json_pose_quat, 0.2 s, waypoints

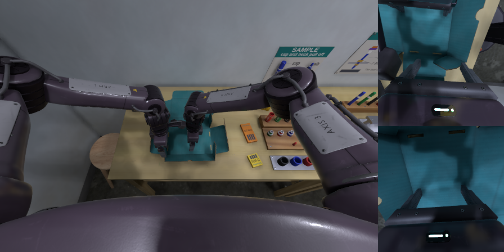R 480 -9 815, 0 7 -100, 100 3 0, 100. L 425 112 881, -2 0 -100, -100 -2 2, 101. Base. Head 0 58. Camera 119 0 1526, 53 0 -85, 0 -100 0
{"right": {"position": [0.480, -0.009, 0.815], "rotation": [0.024, -0.694, -0.719, -0.025], "gripper": 0.100}, "left": {"position": [0.425, 0.112, 0.881], "rotation": [0.008, 0.714, -0.700, -0.008], "gripper": 0.101}, "base": [0.000, 0.000, 0.000], "head": [0.001, 1.013]}

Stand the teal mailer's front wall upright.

{"right": {"position": [0.478, -0.009, 0.803], "rotation": [0.025, -0.687, -0.726, -0.025]}, "left": {"position": [0.460, 0.112, 0.881], "rotation": [-0.002, 0.718, -0.696, 0.000], "gripper": 0.075}, "head": [0.007, 1.011]}
